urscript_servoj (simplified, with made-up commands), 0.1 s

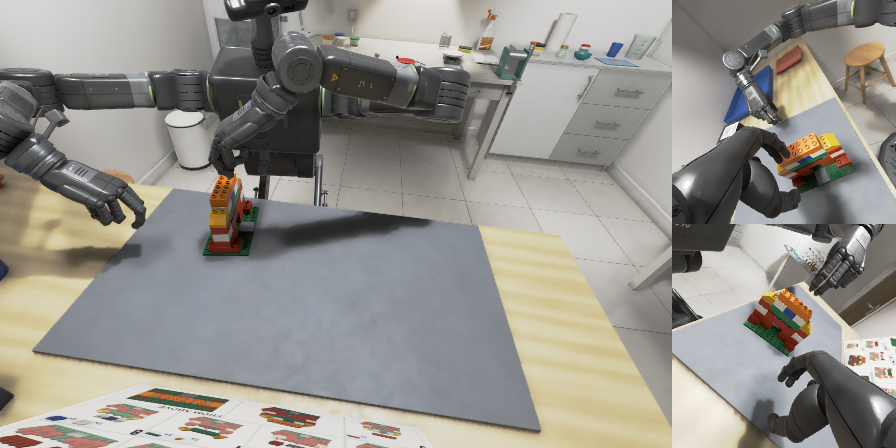R joints 118 58 -94 92 129 -78 -58, 502 -236 88, 0 0 -100, -2 100 0, 45, tips 15 17 124, 24 76 126, 7 77 125, -10 40 66, -21 39 60. L joints 126 34 -84 102 119 -67 -8, 445 12 184, -1 0 -100, -18 98 0, 44, tips 15 -17 125, 24 -77 125, 7 -76 125, -10 -40 64, -22 -40 58. Torso joints 145. Base. Camera 965 172 525, -74 3 -68, -1 100 5
right: servoj([2.0536, 1.0142, -1.6372, 1.6044, 2.2541, -1.3563, -1.0119])
right: rq_move(136)
right: set_thumb([0.015, 0.017, 0.124])
right: set_index([0.024, 0.076, 0.126])
right: set_middle([0.007, 0.077, 0.125])
right: set_ring([-0.010, 0.040, 0.066])
right: set_little([-0.021, 0.039, 0.060])
left: servoj([2.2028, 0.5953, -1.4748, 1.7887, 2.0703, -1.1664, -0.1435])
left: rq_move(137)
left: set_thumb([0.015, -0.017, 0.125])
left: set_index([0.024, -0.077, 0.125])
left: set_middle([0.007, -0.076, 0.125])
left: set_ring([-0.010, -0.040, 0.064])
left: set_little([-0.022, -0.040, 0.058])
set_torso([0.145])
set_base([0.000, 0.000, 0.0000])

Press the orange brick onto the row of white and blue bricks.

right: servoj([2.0540, 1.0147, -1.6372, 1.6035, 2.2542, -1.3573, -1.0128])
right: rq_move(135)
right: set_index([0.023, 0.076, 0.126])
right: set_middle([0.006, 0.077, 0.125])
right: set_ring([-0.010, 0.040, 0.065])
right: set_little([-0.021, 0.040, 0.059])
left: servoj([2.2506, 0.7483, -1.5076, 1.8916, 2.0587, -1.1673, -0.0675])
left: rq_move(136)
left: set_middle([0.007, -0.076, 0.126])
left: set_ring([-0.010, -0.040, 0.066])
left: set_little([-0.021, -0.039, 0.059])
set_base([0.000, 0.000, 0.0002])
